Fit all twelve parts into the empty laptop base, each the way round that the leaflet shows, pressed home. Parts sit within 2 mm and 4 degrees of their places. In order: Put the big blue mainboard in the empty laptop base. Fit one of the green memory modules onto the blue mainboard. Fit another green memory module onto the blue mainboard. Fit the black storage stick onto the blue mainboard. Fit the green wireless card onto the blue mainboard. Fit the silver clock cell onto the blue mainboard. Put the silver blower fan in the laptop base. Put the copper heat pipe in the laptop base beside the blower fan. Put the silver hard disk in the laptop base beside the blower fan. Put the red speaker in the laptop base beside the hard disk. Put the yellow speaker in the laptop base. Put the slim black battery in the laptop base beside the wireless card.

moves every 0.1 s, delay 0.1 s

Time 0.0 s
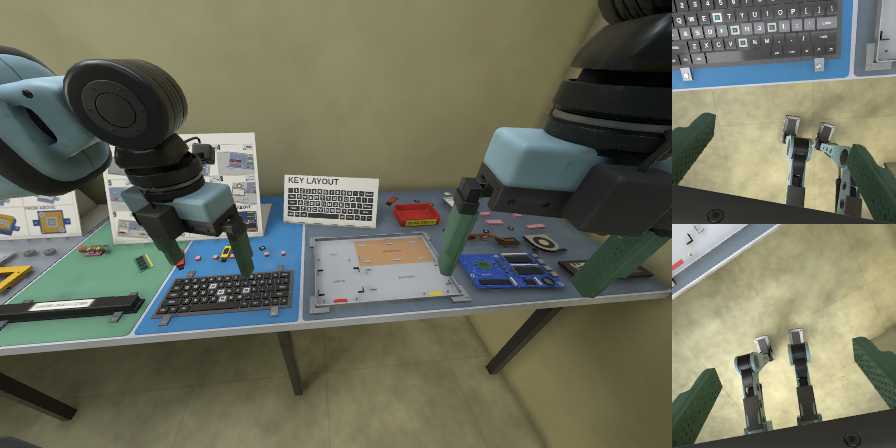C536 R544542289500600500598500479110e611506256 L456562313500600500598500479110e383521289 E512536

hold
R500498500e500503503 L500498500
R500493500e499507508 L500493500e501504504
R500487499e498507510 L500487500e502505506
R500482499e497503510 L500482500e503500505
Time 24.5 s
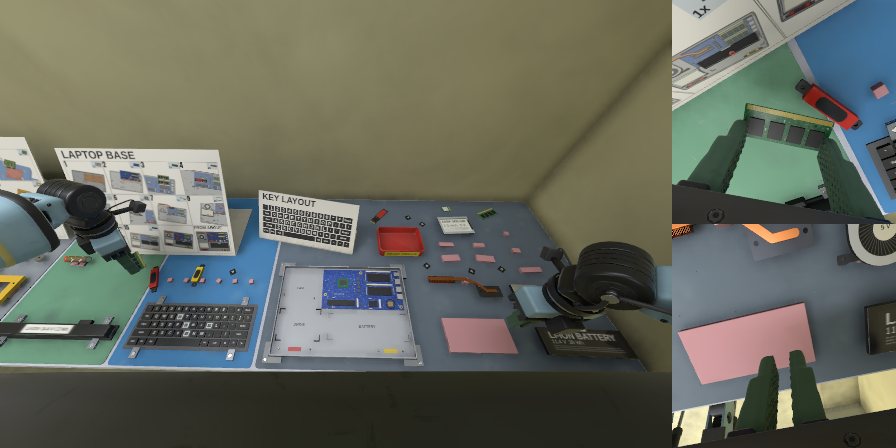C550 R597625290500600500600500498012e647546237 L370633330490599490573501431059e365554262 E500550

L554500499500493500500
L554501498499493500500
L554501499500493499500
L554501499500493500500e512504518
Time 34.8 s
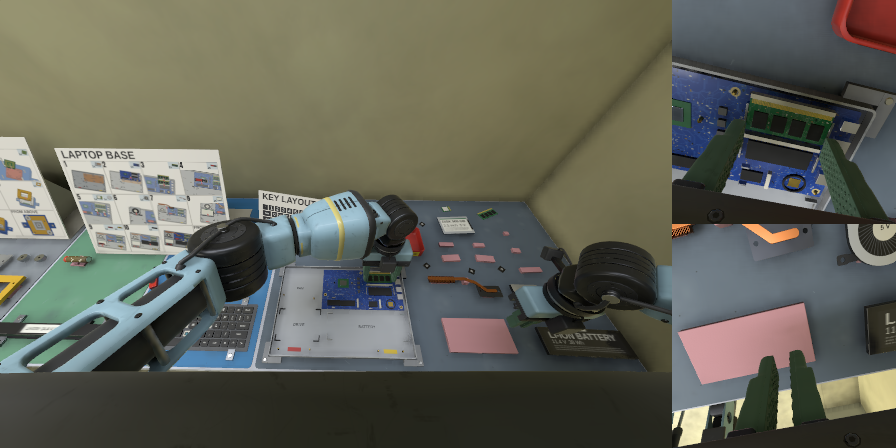C550 R597625290500600500600500498012e647546236 L533639321500599486600500499063e462573298 E500550

L500494500
hold
hold
L497495499
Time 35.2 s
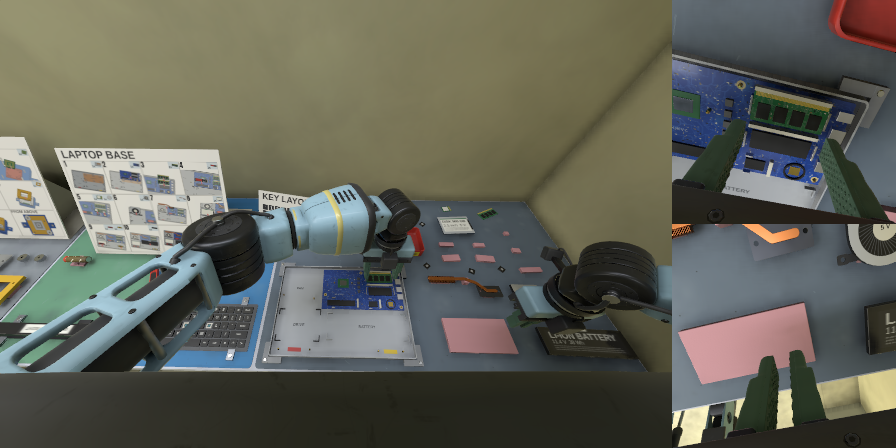C550 R597625290500600500600500498012e647546236 L533636321500599486600500499063e462570299 E500550

L490490498
L476491495
L462494491501499500500
L453495488
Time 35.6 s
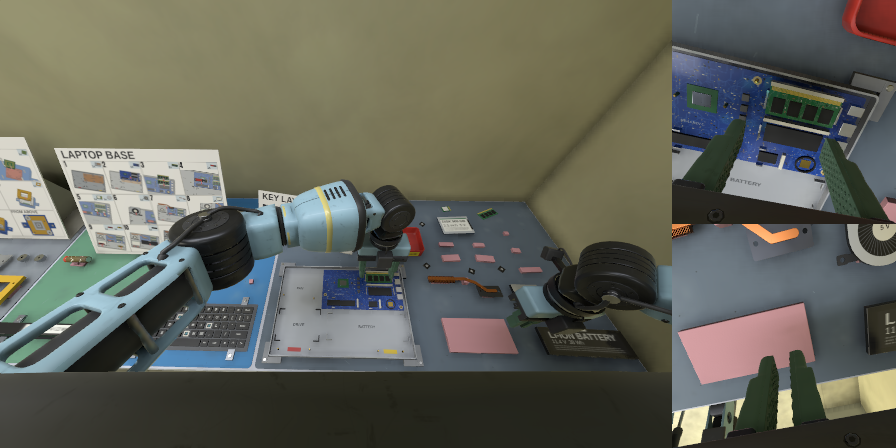C550 R597625290500600500600500498012e647546236 L527633320500599486600500499063e455570301 E500550

L450496486501500500500e444499502
L449497486
L449496487501500501500
L449496487501500501500
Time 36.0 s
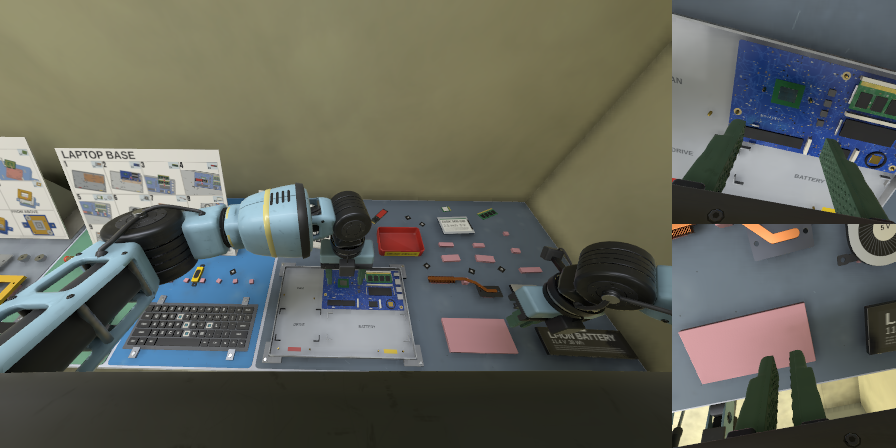C550 R597625290500600500600500498012e647546237 L506631315501599489600499499063e431570302 E500550

L449496486501500500500
L449497486501500500500e450493485
L449497487501500501500
L450496487501500501500
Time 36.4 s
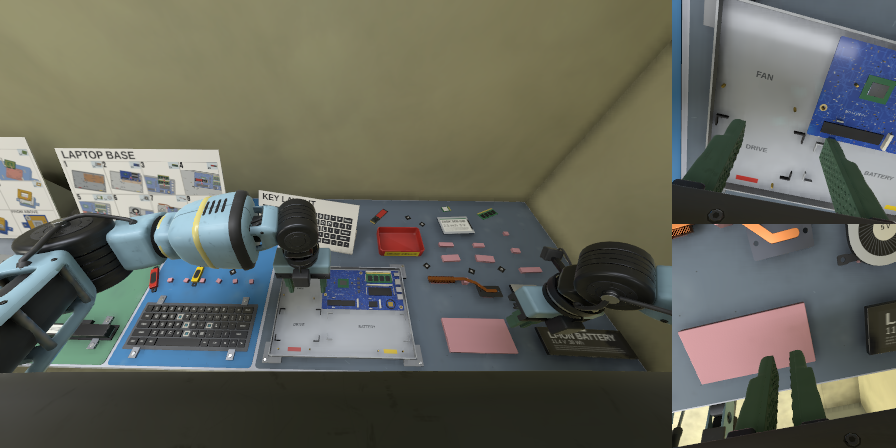C550 R597625290500600500600500498012e647546237 L484629309501600492600499500063e408569297 E500550

L450496486501500500500
L450496486501500500500
L450496487501500500500
L450496487501500500500e459484464
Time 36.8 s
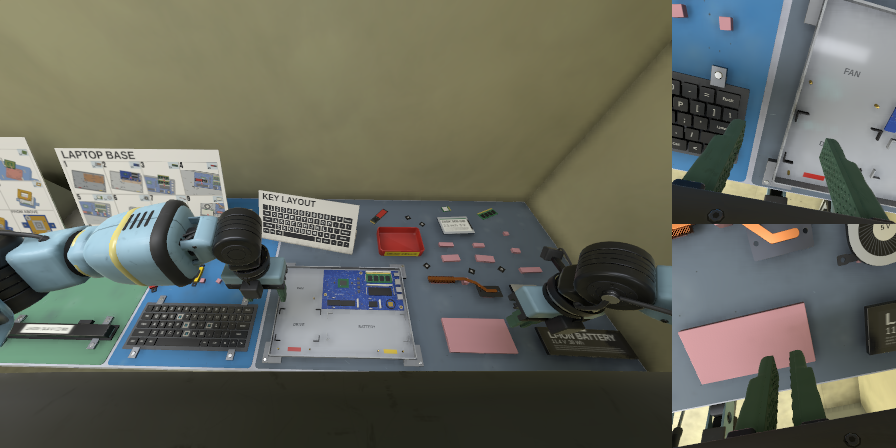C550 R597625290500600500600500498012e647546237 L461627303500600494600500500063e387565285 E500550

L449496487501500501500
L450496487502500501500
L450496486
L450496486501500500500
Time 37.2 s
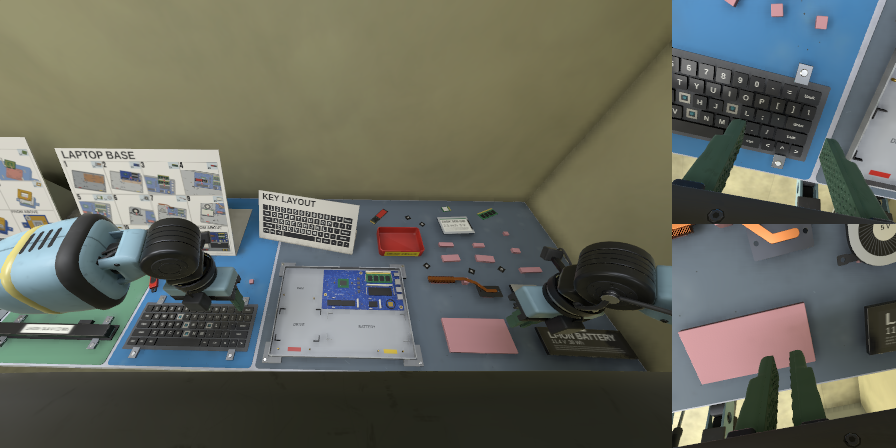C550 R597625290500600500600500498012e647546237 L436625297500600497600500499063e366556261 E500550

L451496487501500500500
L453496488501500500500
L458497489501500500500
L472502492501500500500
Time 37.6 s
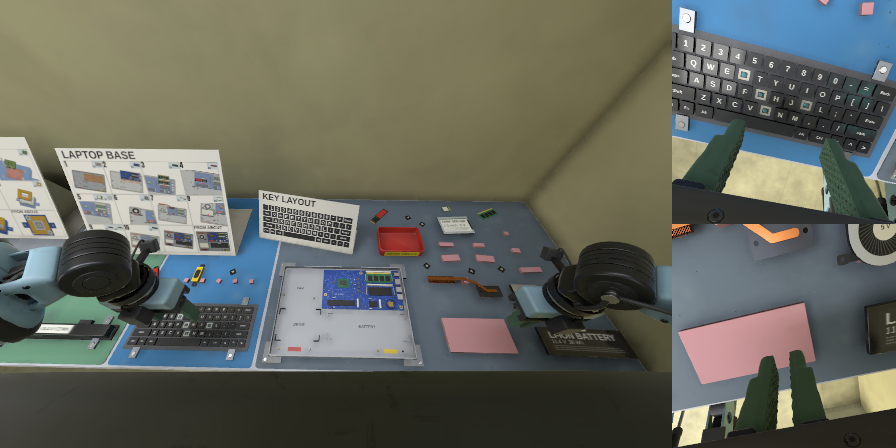C550 R597625290500600500600500498012e647546237 L417623292500600499600500499063e358550245 E500550

L486507496
L494506499
hold
hold
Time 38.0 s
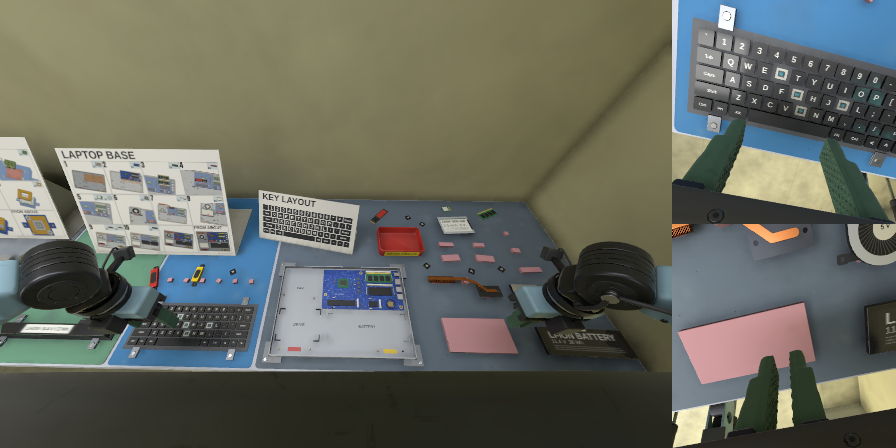C550 R597625290500600500600500498012e647546237 L409625290500600500600500499063e357548237 E500550

hold
B504500500
B516500499
L500501501 B532500497
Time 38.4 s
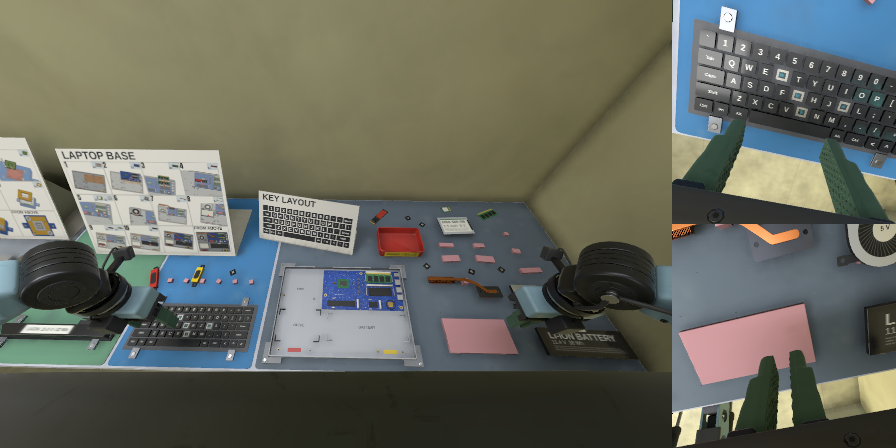C550 R597625291500600501600500498012e647546238 L409625290500600500600500499063e357548238 E500550

B545500496
B550499496
B547499497
B536500497
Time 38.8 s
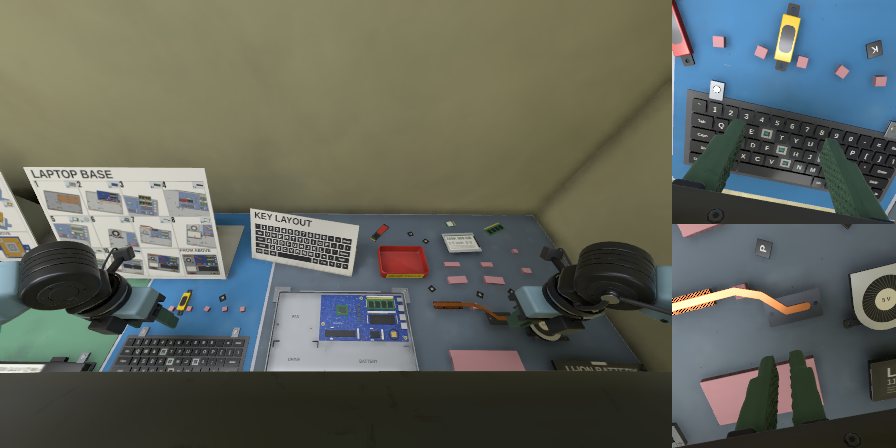C550 R597625290500600500600500498012e647546233 L409625289500600500600500499063e357548233 E500550

B521500498
hold
hold
hold
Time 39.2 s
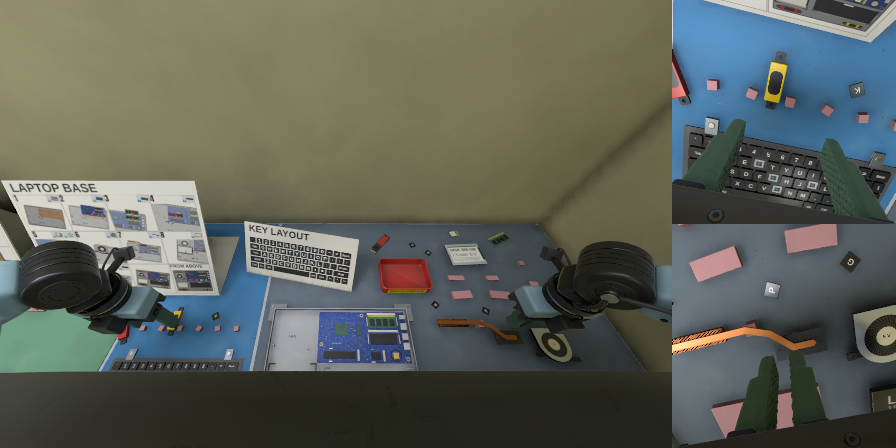C550 R597625290500600500600500498012e647546236 L409625290500600500600500499063e357548236 E500550

hold
hold
hold
hold
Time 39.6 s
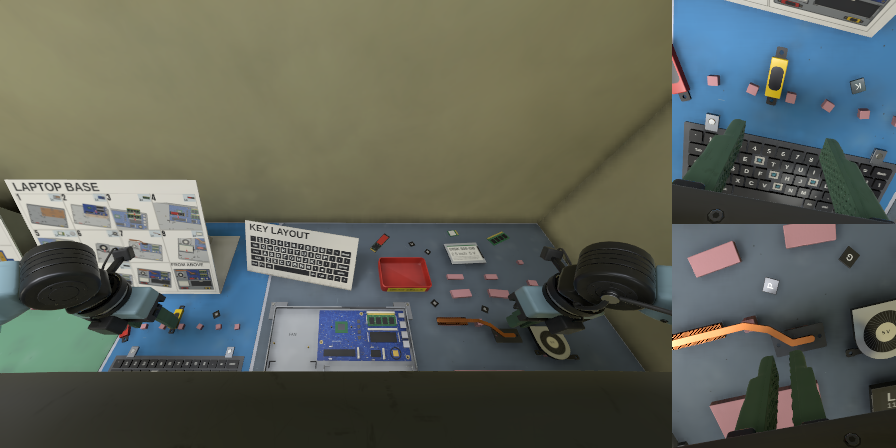C550 R597625290500600500600500498012e647546236 L409625290500600500600500499063e357548236 E500550

hold
hold
R503501506500503500534
R507502513500506500500
